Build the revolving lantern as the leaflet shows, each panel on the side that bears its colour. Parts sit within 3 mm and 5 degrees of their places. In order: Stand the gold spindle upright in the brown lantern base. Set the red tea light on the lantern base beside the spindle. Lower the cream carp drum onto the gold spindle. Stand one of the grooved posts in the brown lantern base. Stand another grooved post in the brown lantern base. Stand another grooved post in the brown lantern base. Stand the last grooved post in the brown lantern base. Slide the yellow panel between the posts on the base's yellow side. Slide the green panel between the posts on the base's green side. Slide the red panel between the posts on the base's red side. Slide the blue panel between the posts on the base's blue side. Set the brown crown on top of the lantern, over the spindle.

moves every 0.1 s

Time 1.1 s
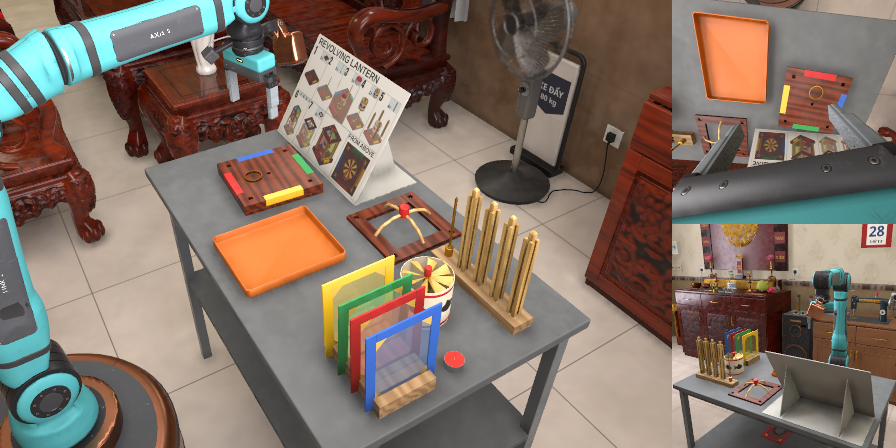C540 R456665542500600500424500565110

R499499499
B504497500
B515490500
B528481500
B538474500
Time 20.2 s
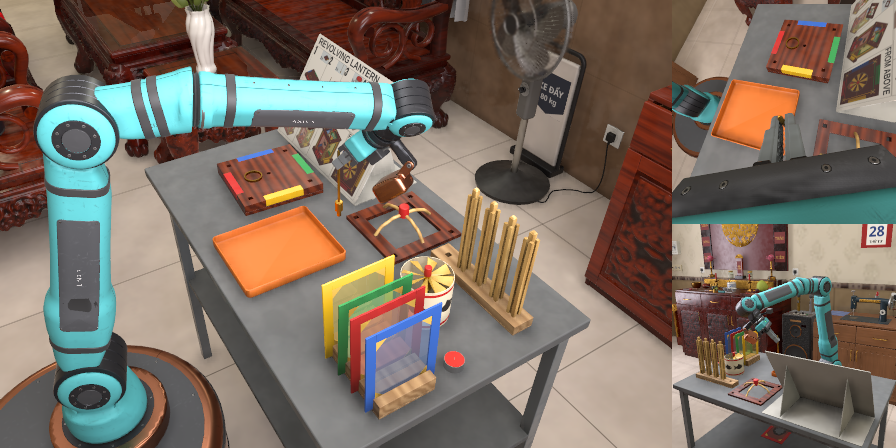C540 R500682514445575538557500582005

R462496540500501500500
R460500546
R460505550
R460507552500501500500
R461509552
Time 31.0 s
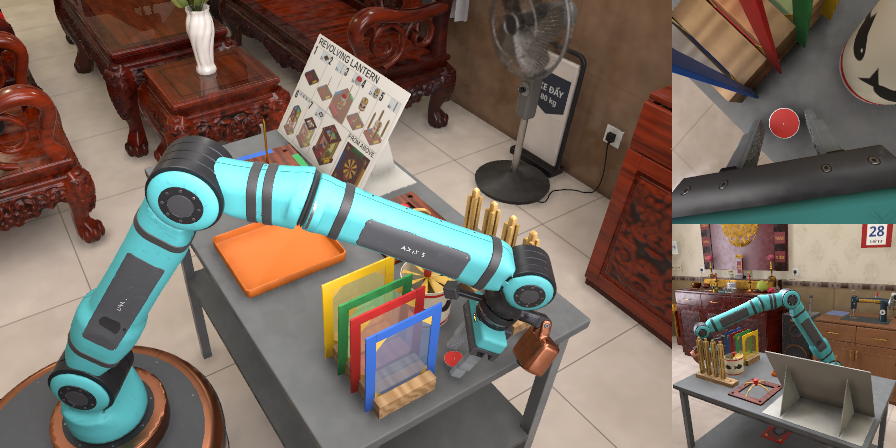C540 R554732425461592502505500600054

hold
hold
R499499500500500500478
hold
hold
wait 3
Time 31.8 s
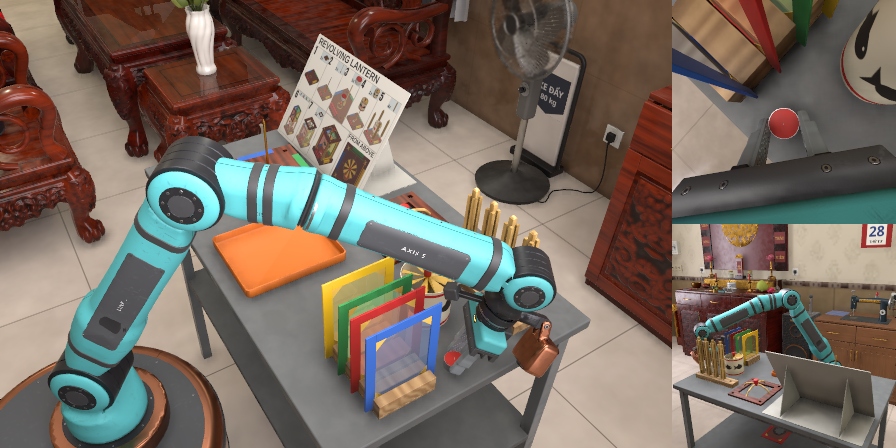C540 R554733425461592502505500600037

R498491500500500499490
R498481500
R498462501500498500500
R498447502500496500500
R496436506499491500500
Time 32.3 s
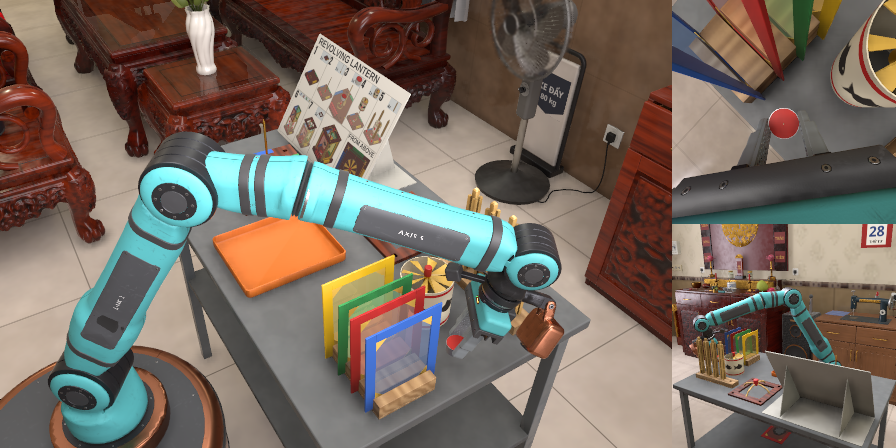C540 R554719426461592501502500600037

R493431509500487500500
R490433515500483500500
R488437520500480501500
R485445525500477501500
R483455530500476501500
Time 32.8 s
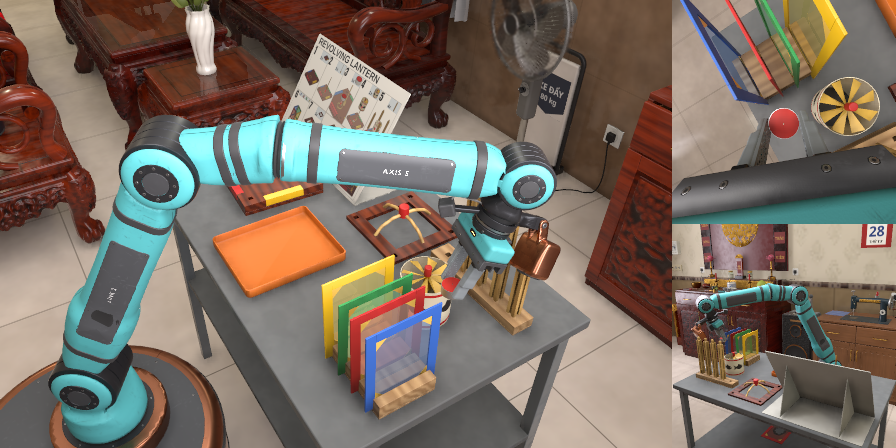C540 R549691434463592489471500596037

R479466534500476500500
R476474537500476500500
R473482539500476500500
R472488540500476500500
R471494540500477500500
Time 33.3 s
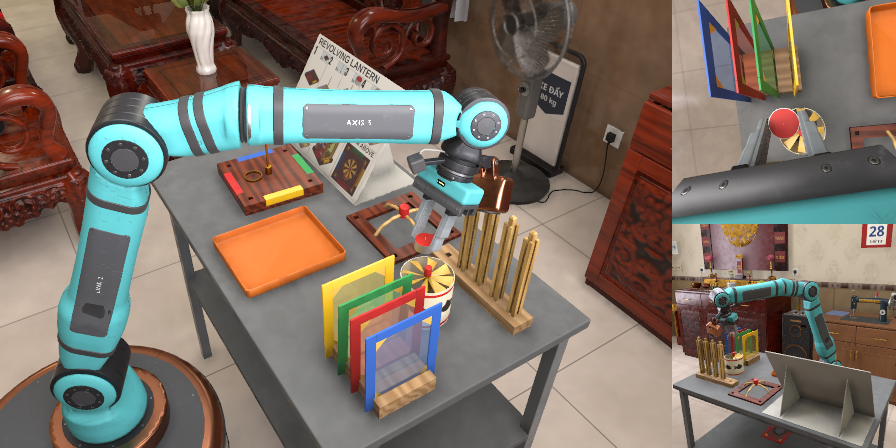C540 R538682451470592475437500578037

R470497540500477500500
R469499539501476500500
R468501539501476500500
R467502538501476500500
R466504537500477500500
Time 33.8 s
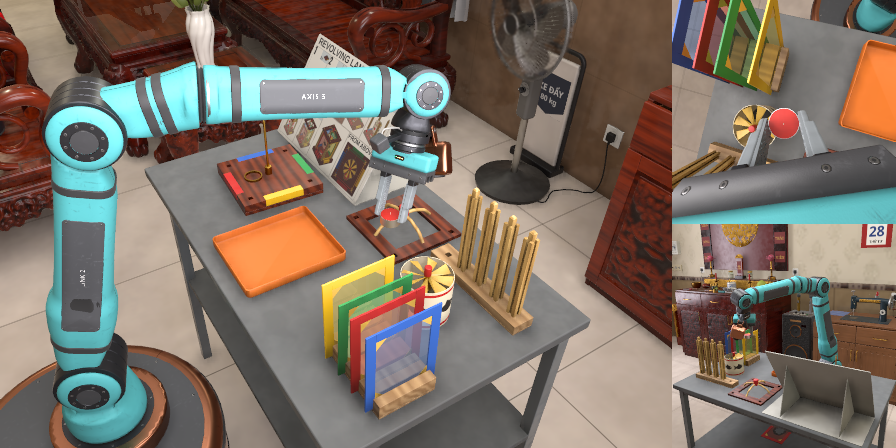C540 R524682469481592465412500548037

R466504536500476500500
R465504536501476500500
R464504536501476500500
R463505535501476500500
R463505535501476500500
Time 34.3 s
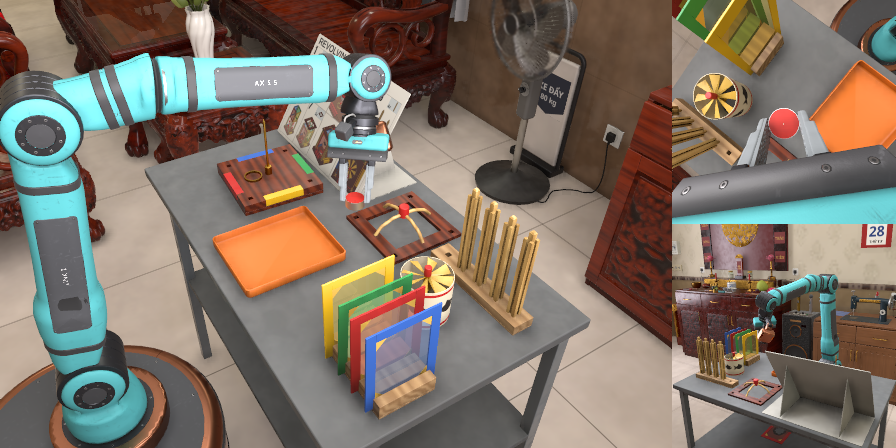C540 R508685486496592460401500511037

R463505534501477500500
R463505534501477500500
R462506534500476500500
R462506535501476500500
R462506534501476500500
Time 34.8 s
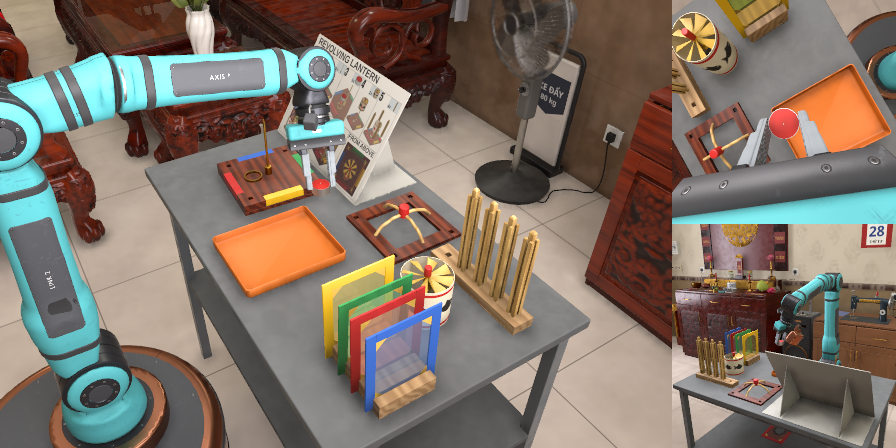C540 R493688500509592461403500477037

R463506534501476500500
R463507534500476500500
R462508535500476500500
R463509535501476501500
R463509536501476501500
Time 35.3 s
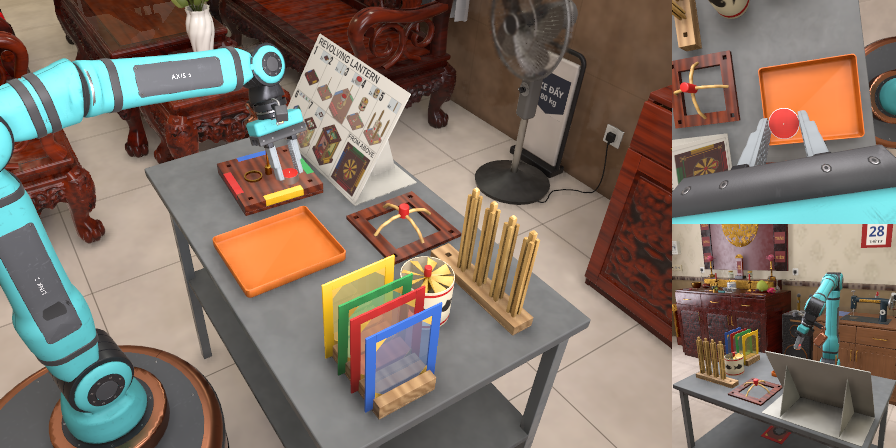C540 R474692518525592468421500438037

R464509536501476501500
R464510537501476500500
R465511538501476501500
R465513542501476501500
R465516547500477501500
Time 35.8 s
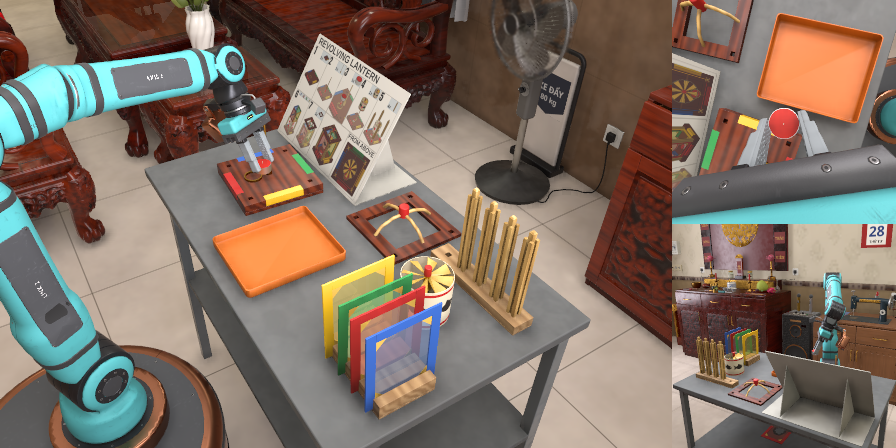C540 R458698536534592480450500413037

R467521553500479500500
R471526557501481500500
R479532558501485501500
R487537555501489501500
R495538544
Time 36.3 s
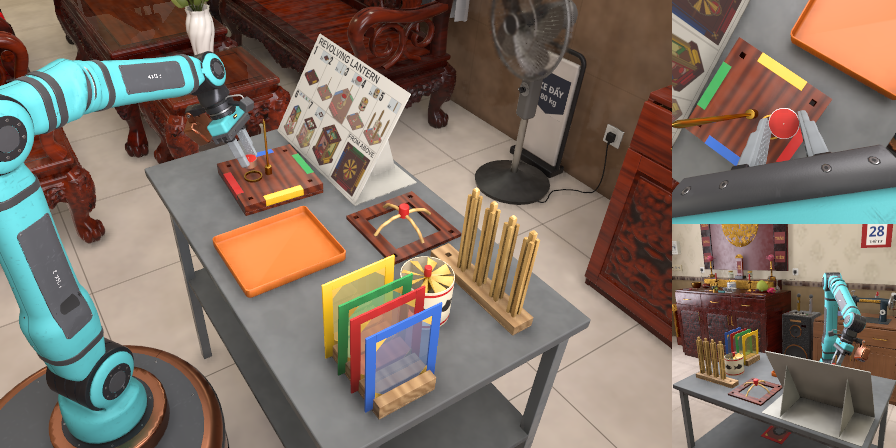C540 R447712561538592489473499404037

R500536531
R502527516
R502519507
R501509502
R500503500
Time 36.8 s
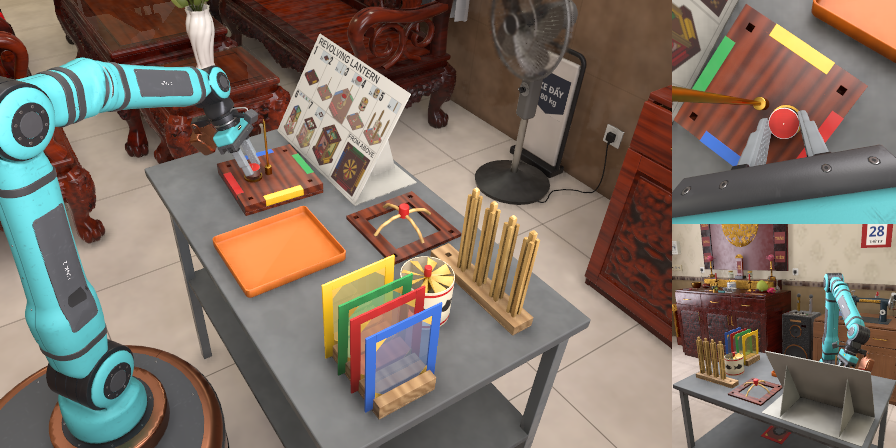C540 R447722567538592490474500403037

R500499499500499500500
hold
R500499499
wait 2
R500499499
R501499499
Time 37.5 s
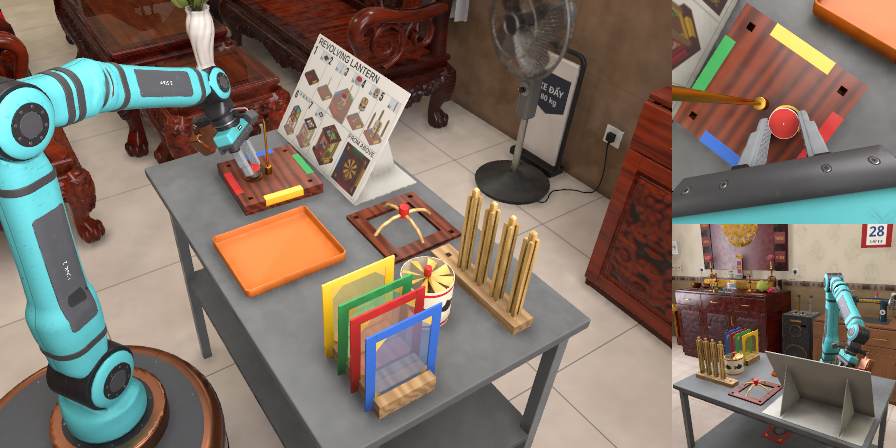C540 R447722567538592490475500403037

hold
hold
R500499499
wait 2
R499499499
R498499499
R498500498
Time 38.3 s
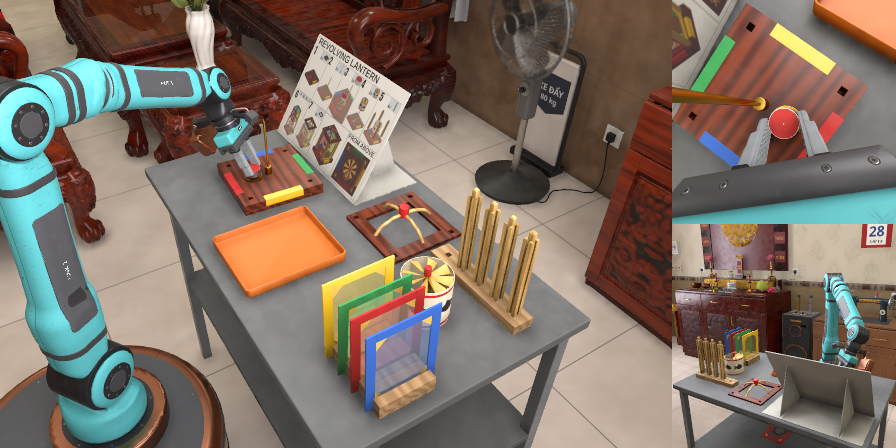C540 R447723567538592490475500403037

R499502498
R499504499
R500505499
R500504499
R500504499
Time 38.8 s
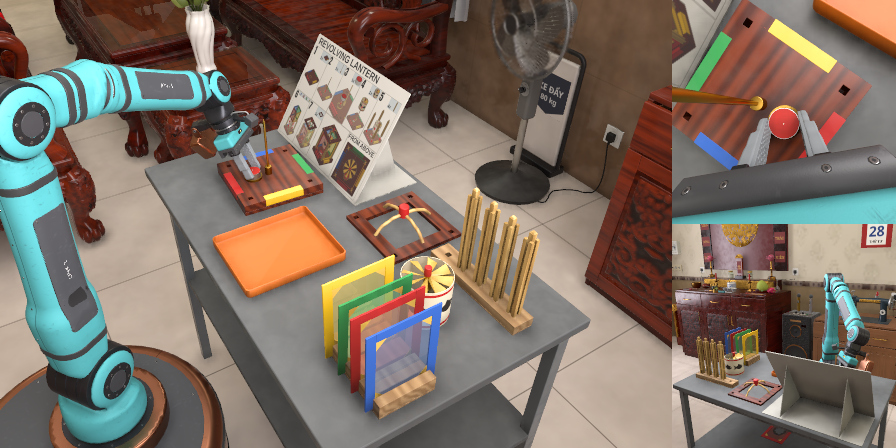C540 R447725567538592490475500403037

R499503499
hold
hold
R500499499
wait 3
R500499499500500500513
hold
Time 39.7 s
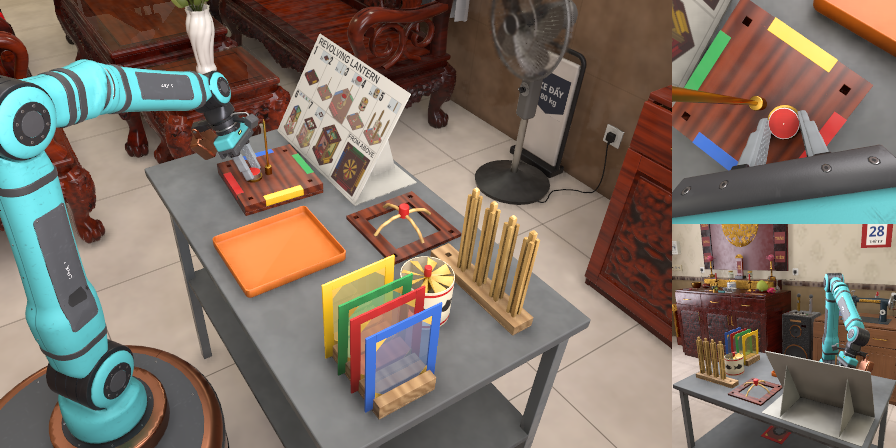C540 R447725567538592490475500403038

hold
hold
R499497499
R499491499
R499483498
R498472496
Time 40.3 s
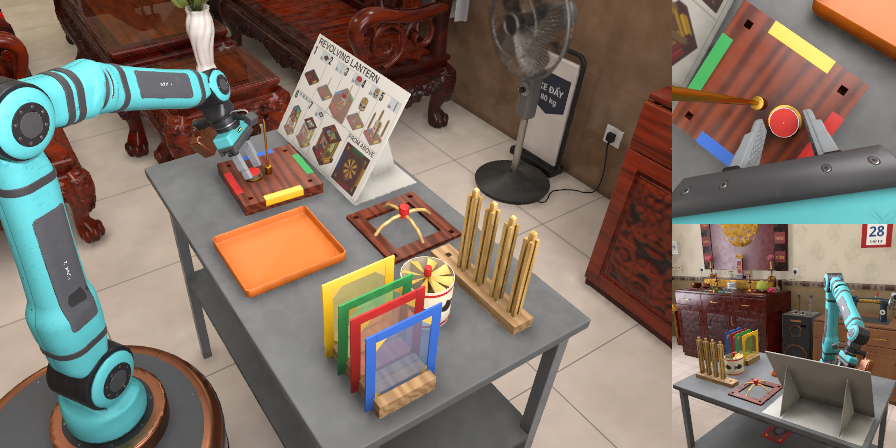C540 R447723567538592490475500403050

R498463490501501500500
R498457478501502501500
R503458466501503502500
R511462456500505502500
R521468451501506503500
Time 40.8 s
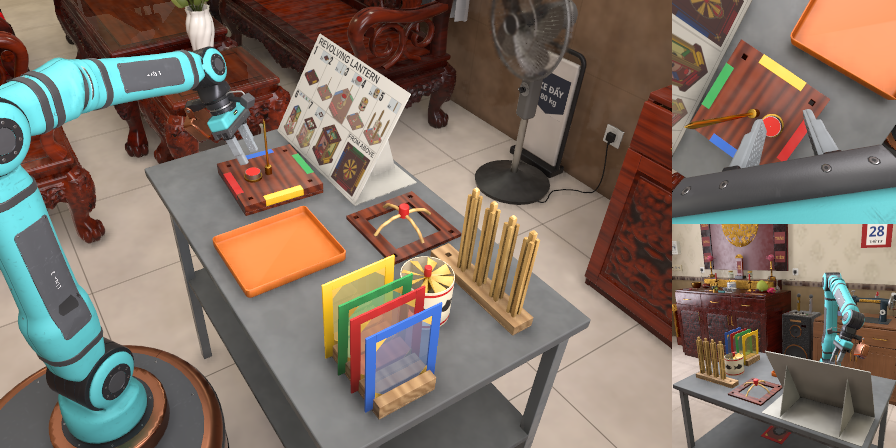C540 R448705556536593490472500404050

R529473450501508504500
R534477450501509505500
R538481452501510505500
R540484453502510504491
R542485454502510504500
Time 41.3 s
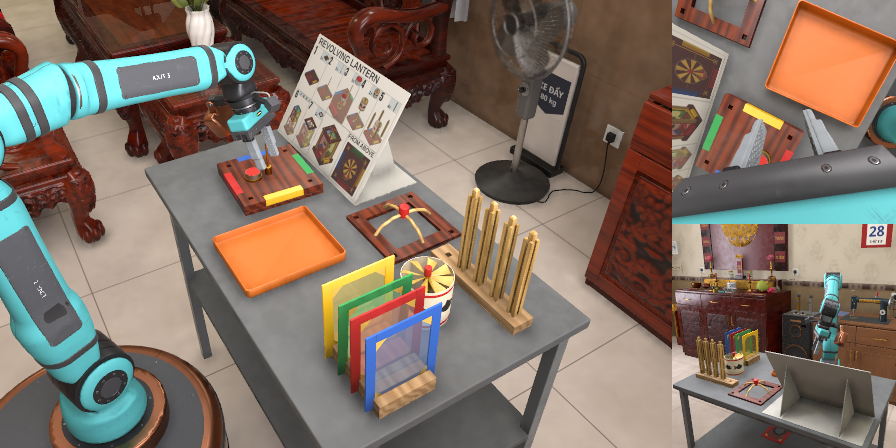C540 R464695534527596488459500409048

R543486454502510504500
R544488455502510505500
R545489455502510504500
R546490455502511504500
R546490456502511504500
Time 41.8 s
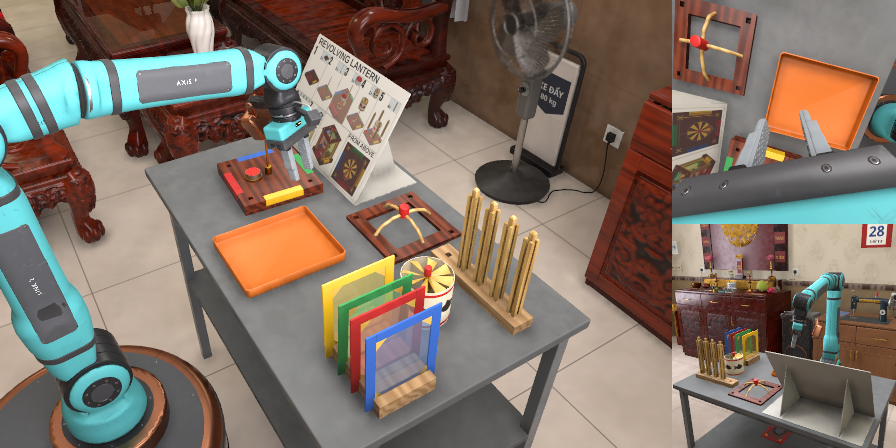C540 R484690514518598489445500416041

R547492456502510504500
R547493457503510504500
R547494457503510503500
R547495457503510503500
R547496457503510503500
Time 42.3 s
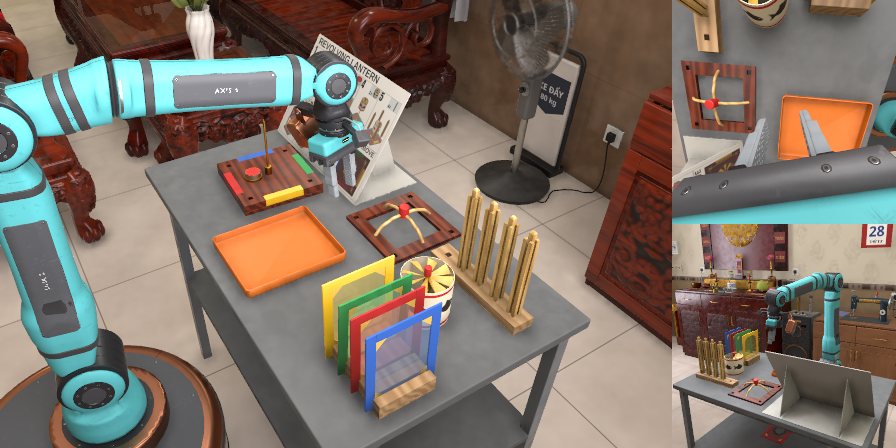C540 R506687495509599492433500426041

R548498457503510504500
R548500458503510504500
R547503458503510503500
R546506458503509502500
R544511458503508502500
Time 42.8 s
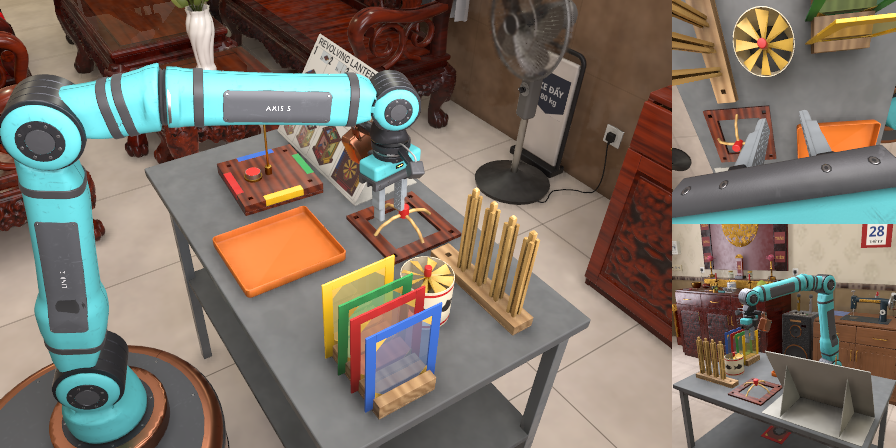C540 R528688475502600497422500438041

R542518460502506502500
R536525464502505501500
R527528472
R516526481
R507520490
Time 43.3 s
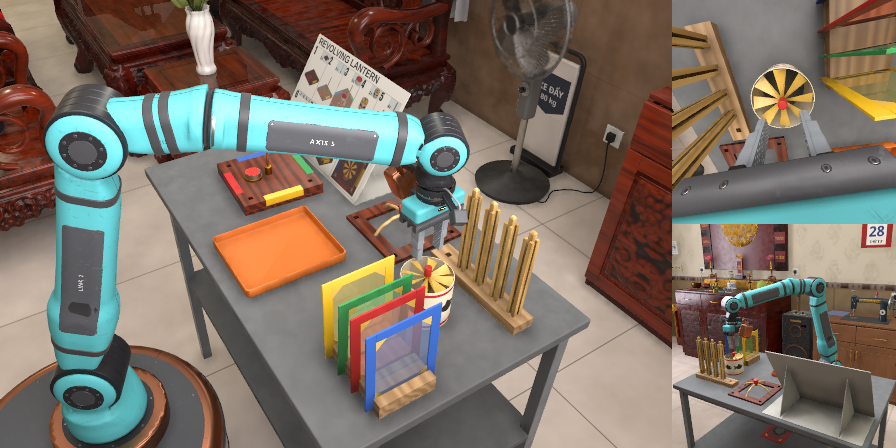C540 R544699461500600500418500443041

R502513495
R500506498
R499501499
hold
R499498500500501500500
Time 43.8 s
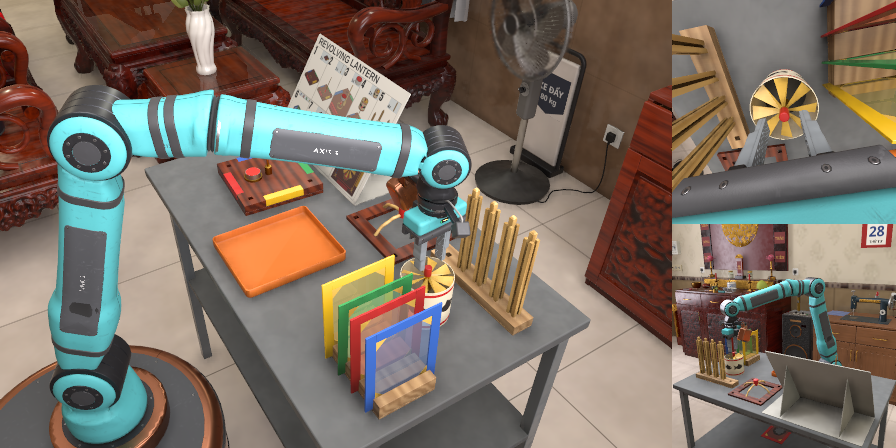C540 R544703459500600500418500443041

hold
hold
R498503501
R497507501
R497512501
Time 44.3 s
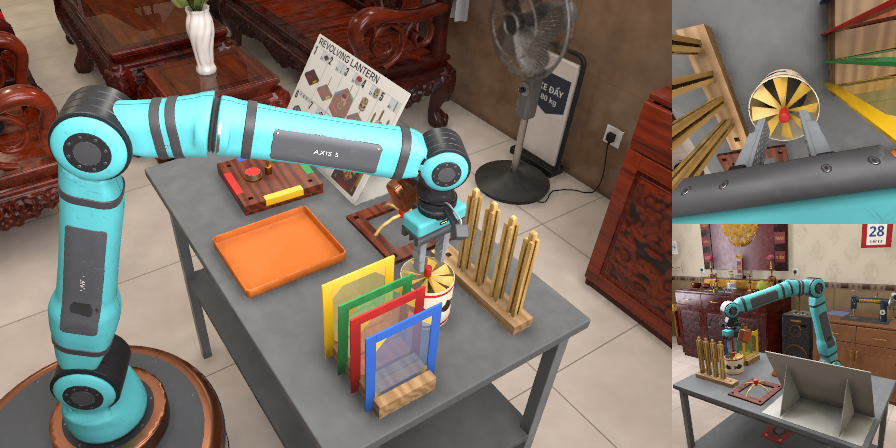C540 R544704460500600500417500444041

R498513500
R498512500
R499509500
R499504500
hold
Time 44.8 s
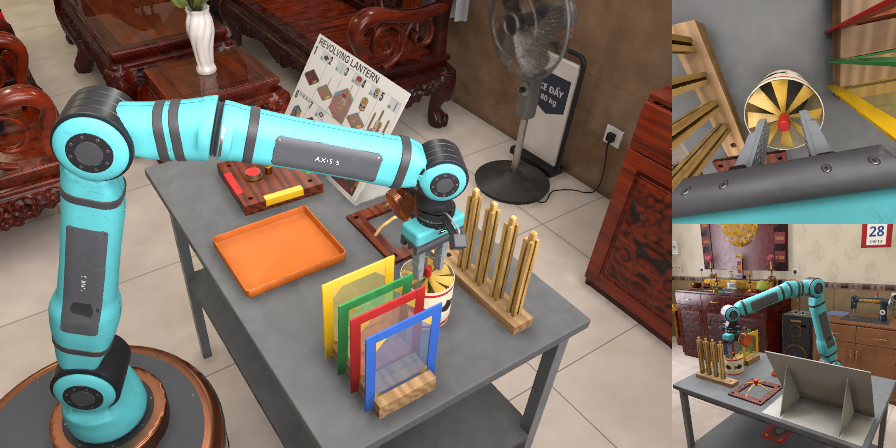C540 R544709460500600500417500444041

hold
R498499500500500500460
hold
hold
R499498500
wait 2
